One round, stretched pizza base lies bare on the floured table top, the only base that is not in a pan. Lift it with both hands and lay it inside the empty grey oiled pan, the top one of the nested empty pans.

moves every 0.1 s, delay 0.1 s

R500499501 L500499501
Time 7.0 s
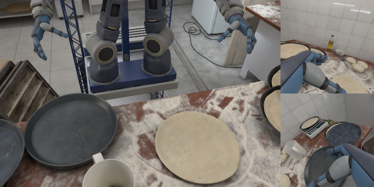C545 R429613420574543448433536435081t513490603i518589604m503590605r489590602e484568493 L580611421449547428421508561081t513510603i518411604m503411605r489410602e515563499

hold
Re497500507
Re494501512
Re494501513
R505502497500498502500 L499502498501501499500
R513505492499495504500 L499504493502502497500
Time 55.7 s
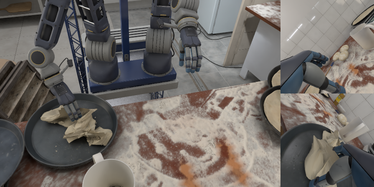C545 R438668399505600505561501420075t513496604i518583606m503583605r490584602e451564462 L537618399497590457489543590075t513505605i517417605m504417606r489417602e529566521

R499466501i500499499
R500456501500501500500
R500450501499502499500
R499449501497503499500i500501500e502500536
R498450502494506497500
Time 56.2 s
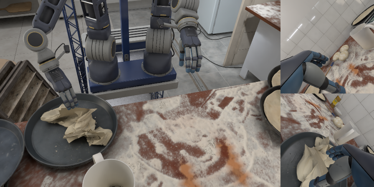C545 R438650399505600504559500420075t513496604i518582605m503583605r490584602e453562476 L537618399497590457489543590075t513505605i517417605m504417606r489417602e529566521

R498452503492509496500
R497459504490511495500
R497465504489512494500
R497470504488513494500
R497472504488513495500
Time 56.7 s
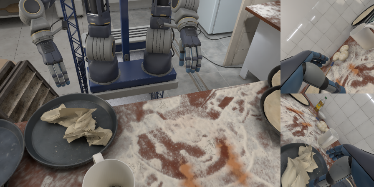C545 R437627400512598488545483412075t513496604i518583605m503583605r490584602e455564495 L537618399497590457489543590075t513505605i517417605m504417606r489417602e529566521

R498474504488512495500
R498475504489512495500
R498479504491510495500
R498485503493508496500
R499492502496504498500
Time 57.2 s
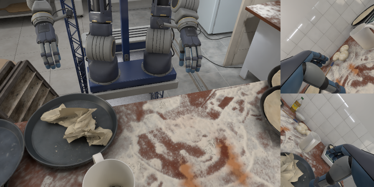C545 R436613401516592465522462410075t513496604i518583605m503583605r490584602e458568510 L537618399497590457489543590075t513505605i517417605m504417606r489417602e529566521

hold
hold
hold
hold
hold
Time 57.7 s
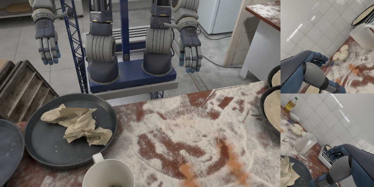C545 R436611401516591461518459411075t513496604i518583605m503583605r490584602e458569512 L537618399497590457489543590075t513505605i517417605m504417606r489417602e529566521

R500500500
hold
hold
hold
hold
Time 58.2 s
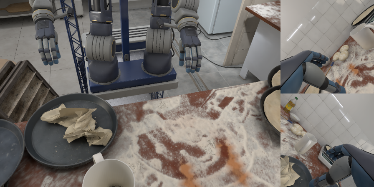C545 R436611401516591461518459411075t513496604i518583605m503583605r490584602e458569512 L537618399497590457489543590075t513505605i517417605m504417606r489417602e529566521

hold
hold
hold
hold
hold
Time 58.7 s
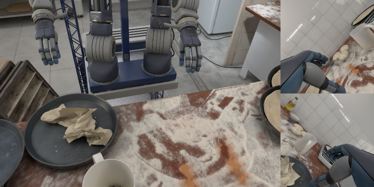C545 R436611401516591461518459411075t513496604i518583605m503583605r490584602e458569512 L537618399497590457489543590075t513505605i517417605m504417606r489417602e529566521

hold
hold
hold
hold
hold
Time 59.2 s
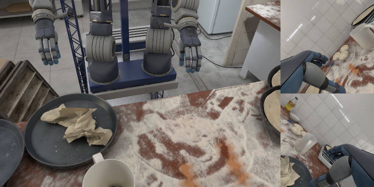C545 R436611401516591461518459411075t513496604i518583605m503583605r490584602e458569512 L537618399497590457489543590075t513505605i517417605m504417606r489417602e529566521

hold
hold
hold
hold
hold
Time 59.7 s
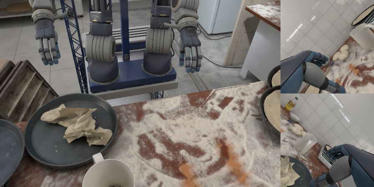C545 R436611401516591461518459411075t513496604i518583605m503583605r490584602e458569512 L537618399497590457489543590075t513505605i517417605m504417606r489417602e529566521

hold
hold
hold
hold
hold
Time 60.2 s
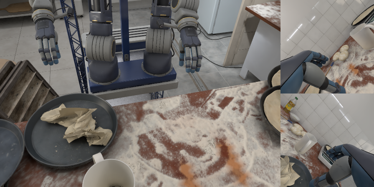C545 R436611401516591461518459411075t513496604i518583605m503583605r490584602e458569512 L537618399497590457489543590075t513505605i517417605m504417606r489417602e529566521

hold
hold
hold
hold
hold
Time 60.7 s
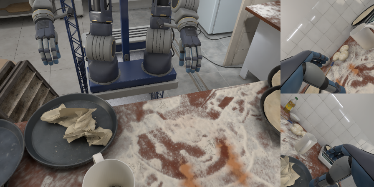C545 R436611401516591461518459411075t513496604i518583605m503583605r490584602e458569512 L537618399497590457489543590075t513505605i517417605m504417606r489417602e529566521

hold
hold
hold
hold
hold
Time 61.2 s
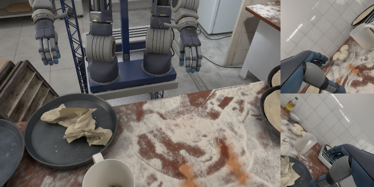C545 R436611401516591461518459411075t513496604i518583605m503583605r490584602e458569512 L537618399497590457489543590075t513505605i517417605m504417606r489417602e529566521

done
